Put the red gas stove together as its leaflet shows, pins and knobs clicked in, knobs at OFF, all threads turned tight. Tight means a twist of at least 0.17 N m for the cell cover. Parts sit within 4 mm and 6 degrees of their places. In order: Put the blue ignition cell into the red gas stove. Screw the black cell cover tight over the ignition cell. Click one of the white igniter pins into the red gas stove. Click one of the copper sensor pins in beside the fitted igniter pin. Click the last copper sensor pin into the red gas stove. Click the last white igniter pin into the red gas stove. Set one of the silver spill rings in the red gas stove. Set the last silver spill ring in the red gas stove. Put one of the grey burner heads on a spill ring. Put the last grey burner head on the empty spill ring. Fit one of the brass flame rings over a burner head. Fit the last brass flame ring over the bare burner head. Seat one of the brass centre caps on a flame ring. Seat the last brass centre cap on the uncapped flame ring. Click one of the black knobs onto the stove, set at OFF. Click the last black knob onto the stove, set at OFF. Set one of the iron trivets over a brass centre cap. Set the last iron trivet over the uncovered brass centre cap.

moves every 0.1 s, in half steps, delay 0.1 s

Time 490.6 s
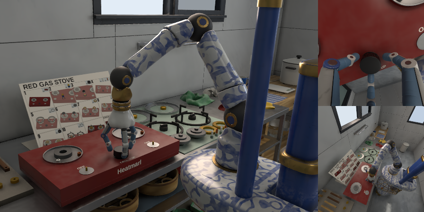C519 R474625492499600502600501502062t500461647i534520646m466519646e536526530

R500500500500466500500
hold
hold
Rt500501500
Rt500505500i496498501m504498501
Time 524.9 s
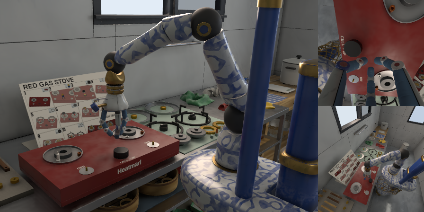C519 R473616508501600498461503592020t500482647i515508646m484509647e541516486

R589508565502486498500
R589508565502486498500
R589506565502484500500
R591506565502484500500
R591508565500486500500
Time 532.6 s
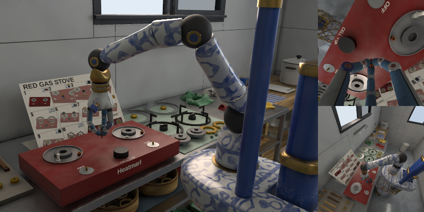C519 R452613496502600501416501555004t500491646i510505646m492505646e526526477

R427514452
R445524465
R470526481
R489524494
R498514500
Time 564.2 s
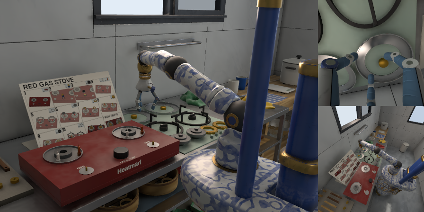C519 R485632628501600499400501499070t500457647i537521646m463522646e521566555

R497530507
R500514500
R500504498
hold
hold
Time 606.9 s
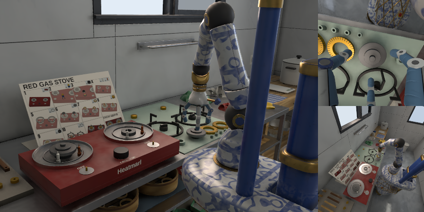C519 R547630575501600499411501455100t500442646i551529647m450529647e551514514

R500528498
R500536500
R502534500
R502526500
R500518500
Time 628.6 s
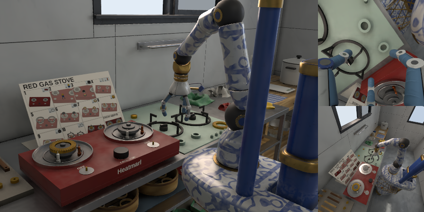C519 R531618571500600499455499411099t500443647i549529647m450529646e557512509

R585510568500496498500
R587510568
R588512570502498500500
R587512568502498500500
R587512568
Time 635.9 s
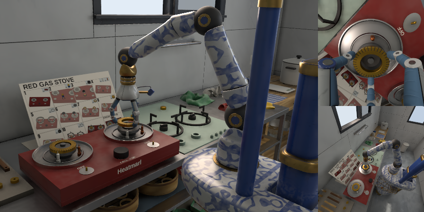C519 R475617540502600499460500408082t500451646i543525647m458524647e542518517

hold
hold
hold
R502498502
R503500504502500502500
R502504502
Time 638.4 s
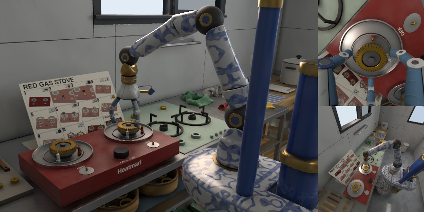C519 R475615540501600500460500408099t500443646i550529647m450529647e544517517

hold
R501488506t500507500i495497500m505497500
R502480514500502500500t500512500i490494500m510494500
R504482536502504500500t500512500i489494500m510494500
R504488558502504500500t500509500i489494500m510494500
R506500580500506502500t500510500i490494500m510494500
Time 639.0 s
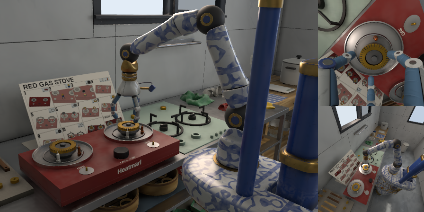C519 R476612546501600501459501409078t500454647i541524647m459524647e544517518

R506510592502506502500t500511500i490494500m510494500
R505518599502504500500t500512500i490494500m510494500
R503522597502504500500t500503499i496498499m504498499
R503524597502506502500t500506499i491495498m509495498
R501524595502506502500t500502500i498499500m503498500
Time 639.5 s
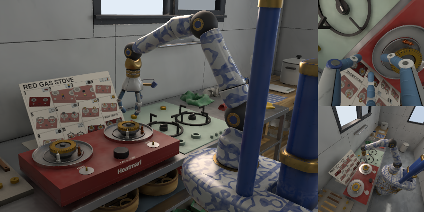C519 R477616571500600501454501411051t500467646i529517646m470517646e540524531

R499526598502506502500t500504500i496498500m504498500
R497526598502504502500t500500501i501501501m499500501
R497524596502504502500
R495526596502506502500
R490526595502506502500
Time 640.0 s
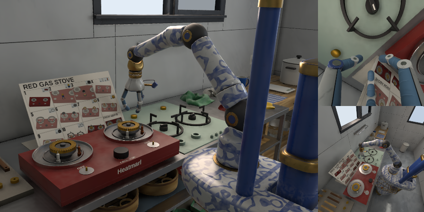C519 R476622597500600502450501413045t500469647i526515646m473515646e534538546

R488526595502504502500
R487528596502504502500
R488530592502506502500
R490526567
R491518542504502501500
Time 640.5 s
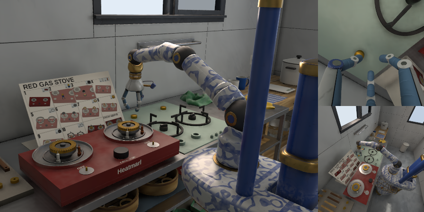C519 R473630622499600502446501416046t500469647i527516646m473515646e527565561

R490514534
R494518523e479602518
R498524511e493544507
R500516502e500496500
R500508500
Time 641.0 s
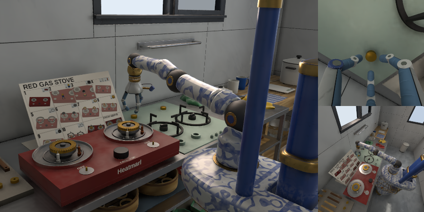C519 R472635629499600503445502416046t500469647i527516646m473515646e524580563

hold
hold
hold
R500510502
R501522504500502502500
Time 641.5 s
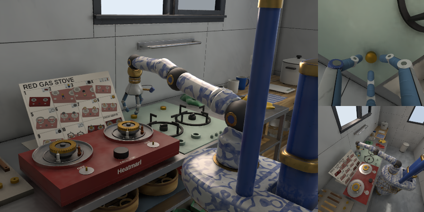C519 R472636629499600504445502416046t500469647i527516646m473515646e524579563

R502526502
R502522500
R500518500
R500512500
R500506500
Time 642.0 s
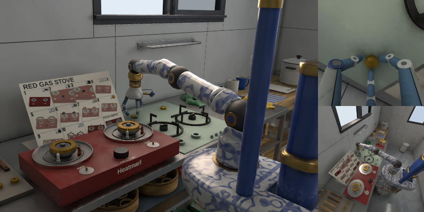C519 R472642629498600504444502417046t500469647i527516646m473515646e525577563

hold
hold
hold
Rt500503500i498499500m502499500
Rt500506500i496498500m504498500
R502500500
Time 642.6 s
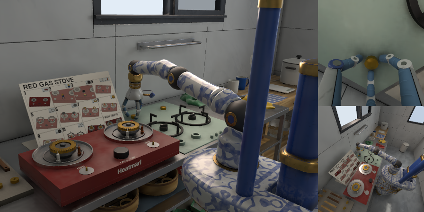C519 R472642629498600504444502417042t500471647i525515646m474514646e525578564

Rt500506500i496497500m504498500
Rt500506500i496497500m504498500
Rt500506500i496497500m504498500
Rt500506500i496498500m504498500
Rt500502499i499499499m501499499
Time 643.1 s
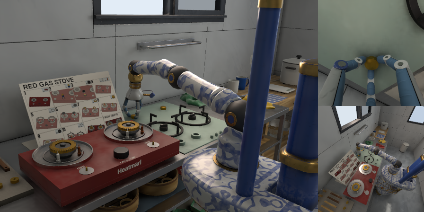C519 R473643629498600504444502417031t500478647i521512647m479512647e525577564

Rt500508496i490494495m509494495
Rt500514493i482489491m518490491
R500496500t500518491i478487488m522487488
R500486498t500517492
R499472496m521488489
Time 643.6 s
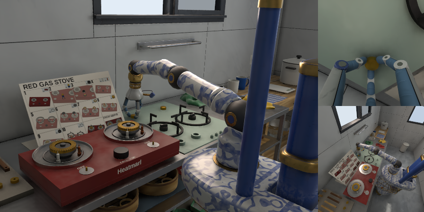C519 R472642629498600504444502417028t500480646i520511646m480511646e525577563

R501454484
R500442467m521489489
R499440439
R497448415
R495458401
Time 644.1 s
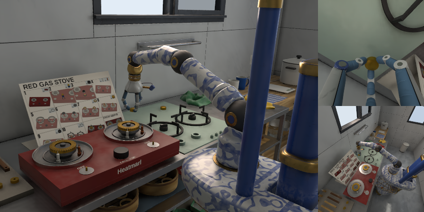C519 R472628617498600504445502417027t500480646i520511646m480511646e528553555

R490472396
R485482395
R483484393
R479486394
R476486397
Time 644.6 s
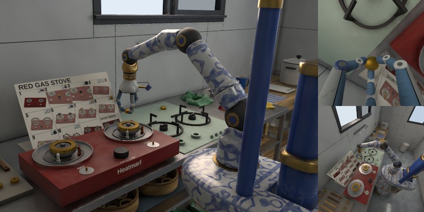C519 R468623588498600505445503417027t500480646i520511646m480511646e531535539

R472488397
R469488396
R468486398t500516492i478489488
R466486400
R464486401
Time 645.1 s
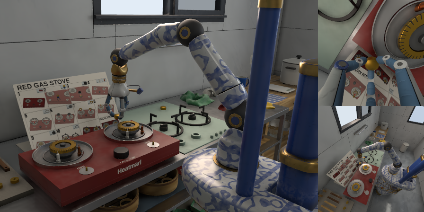C519 R459619560498600505445503417027t500481646i520511646m480511646e530528526

R464488401
R462488401
R458486402
R456486402
R456488402
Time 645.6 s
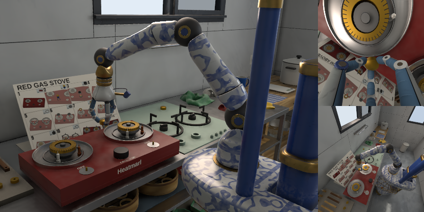C519 R449616533498600505445503417027t500481646i520512646m480511646e525528515

R457488404
R455488404
R453488405
R453488405498498500500
R451488405
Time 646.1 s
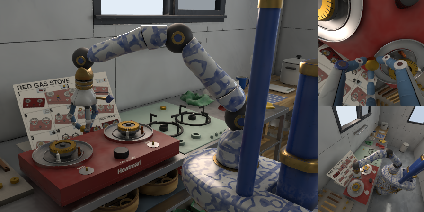C519 R436613507498600505445503417027t500481646i520512646m480511646e517533506

R451490409
R457496418
R466502437
R479510463
R491516483
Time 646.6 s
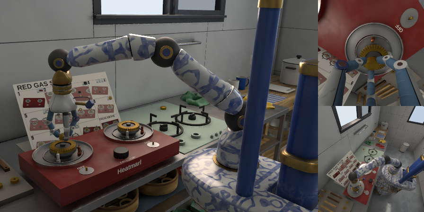C519 R426613488498600505445503416027t500481646i520512646m480511646e507543497

R497510496
Rt500515493m522490489
hold
hold
R501504504502500502500
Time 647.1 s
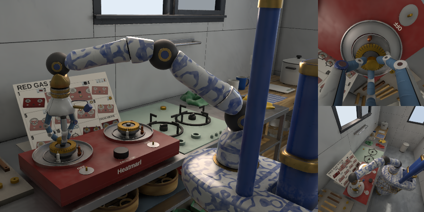C519 R426614488498600504445502416027t500481646i520512646m480512646e507544497

R501508506506500501500
R501508504
R500508502
R500506502
R500504502
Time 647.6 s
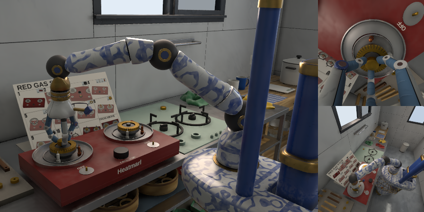C519 R426616489498600507445504417027t500481646i520512646m480512646e507544496

R500508500
R500512500
R500516500
R500518502i478490489
R500518502
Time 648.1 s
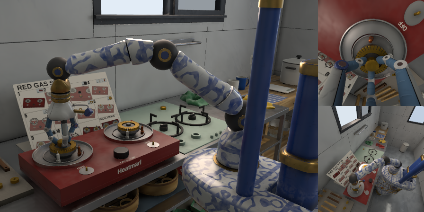C519 R426618488497600507445504416027t500481646i519511645m481512646e507544496

R500520502
hold
Rt500516492i481488490m520487489
R500510500
R500504502
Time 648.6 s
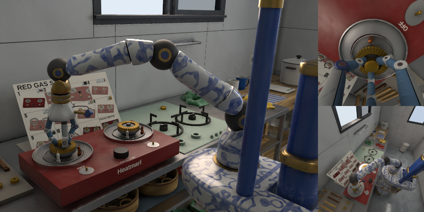C519 R426619488497600507445504416027t500481646i518512645m480512646e507544496

R500500502
R500496502
R500496502
R500496500
hold
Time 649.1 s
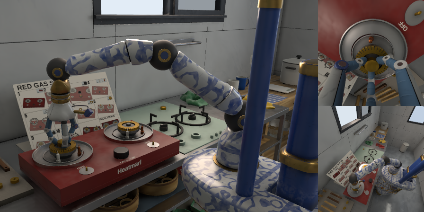C519 R426618489498600507445505417027t500481646i519512646m480512646e507544496

hold
Rt500512494i484491492m516491492
R500496502t500504498i494497498m506497498
Rt500499500i501500500m499500500
R500494500t500499500i501500500m499500500
R500492500t500498500i501501500m498500500
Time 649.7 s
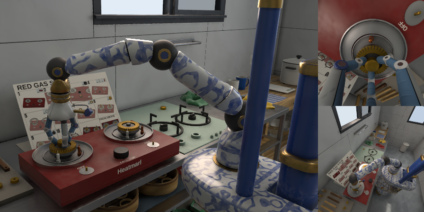C519 R426617489498600507445505417031t500479646i521513646m479513647e507544496

R500490500t500498500i501501500m498501500
R500482500t500496499i502502499m497502499
R500476498t500497500i502502499
R500478498t500497500i502501499m499500500
R500486498t500497501i501500501
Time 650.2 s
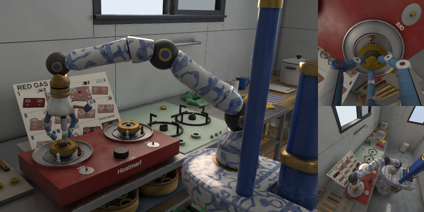C519 R426613488498600507445504417038t500475646i524515646m476514646e507543496

R500494500m500500501
Rt500497501
hold
Rt500499500
Rt500503500i498498500m502498500
Rt500509500i493495500m507495500
Rt500512500i490494500m510494500
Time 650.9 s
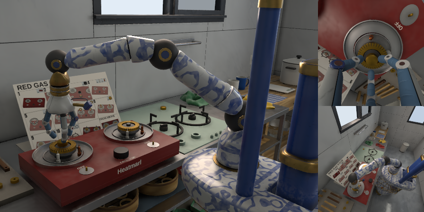C519 R425612488498600507445504417035t500475647i522513647m477513647e507543496

Rt500512500i489494500m511494500
Rt500511500i490494500m511494500
Rt500512495i485491492m515491492
Rt500502500i498499500m502499500
Rt500505498i494496497m506496497
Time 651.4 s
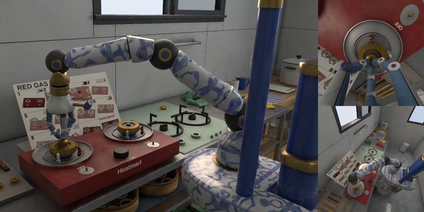C519 R425612488498600507445505417000t500491645i507504644m493504644e507543496

Rt500510495i488493493m512493493
Rt500500501i501501501m499501501
Rt500501500i499500500m501500500
R500502500t500501500
R500506500t500499500i501501501m499501501
R500510500t500498501
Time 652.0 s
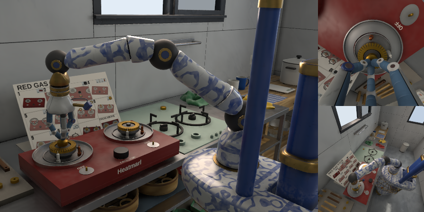C519 R425613488498600507445504417001t500492646i507504645m493504645e507544496

R500510500
R500514500
R500520500
R500524500i501501501m499501501
R500526502i502501502
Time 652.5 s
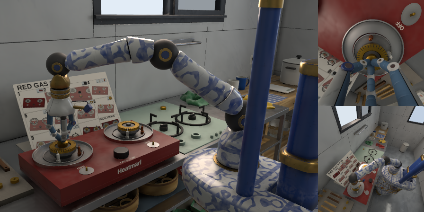C519 R425614488497600507445504417002t500491646i507504645m492504646e507544496

R500526500t500498501m499501502
R500524500m498501502
R500518500t500497502
R500512500i504502503
R500506500
R500504500t500497502
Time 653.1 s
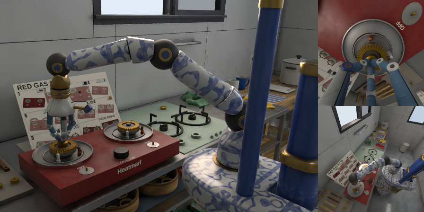C519 R425614488497600507445504417001t500491646i507504646m492504646e507544496

R500504500t500499501i505503503
Rt500501499m497502502
R500504500i506503503
hold
Ri506503503
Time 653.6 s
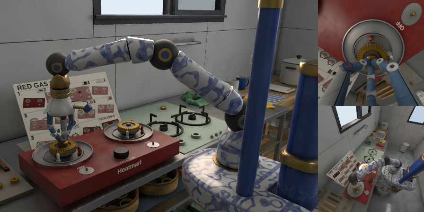C519 R426614488497600507445504417003t500490646i508505646m491505647e507544496

Ri506503503
hold
Ri507503503
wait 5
Rm498501500
hold
hold
Rm499500500
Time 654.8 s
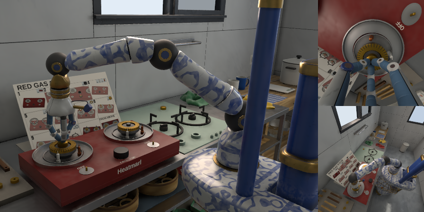C519 R425614488497600507445504417005t500490646i509505646m490505647e507544496

Ri507503503
Rm500499500
Rm501499500
hold
Rm502499500
hold
hold
hold
Rm500500499
hold
hold
hold
Ri507503503m500501501
hold
hold
hold
hold
hold
hold
Rm499500499
hold
hold
hold
Ri507503504m500500501
hold
hold
hold
hold
hold
hold
hold
hold
Ri508504503
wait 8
Ri507503504
hold
hold
hold
hold
hold
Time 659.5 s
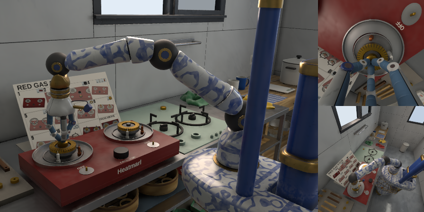C519 R425614489497600507445504417005t500490646i509505646m491505647e507544496

hold
hold
hold
hold
hold
Ri508504504
hold
hold
hold
hold
hold
hold
Ri508504503
hold
hold
hold
hold
hold
hold
hold
hold
Ri507504504
hold
hold
hold
hold
Ri507503504
hold
hold
hold
hold
hold
hold
Ri508504503
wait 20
Ri508504504
hold
hold
hold
hold
hold
hold
hold
Ri507503504
hold
hold
hold
hold
Ri508504504
hold
hold
hold
hold
Ri508504503
hold
hold
hold
hold
R500492500t500498500i510505503m498501500
R503478504t500492500i516508503m493504500
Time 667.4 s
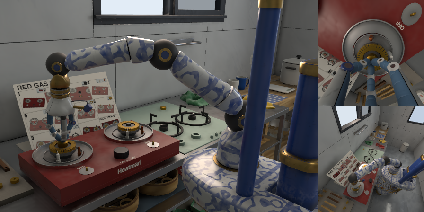C519 R426614489498600507445504417005t500490646i510506647m491505647e507544496

R514464520500502500500t500487500i516509500m488507500
R527458540t500483500i511507498m485509500
R540468566500504500500t500486500m487507500
R552484586500506500500i502502498
R557498593500508500500
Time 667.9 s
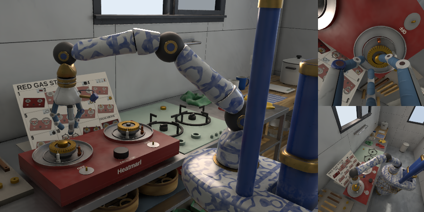C519 R432606499498600507443504418042t500471646i527515647m476514647e516533503

R557506593500508500500m498501500
R555512594500506500500
R556514596500506500500
R553514594500506500500e533480525
R553514594500508498500e529484523
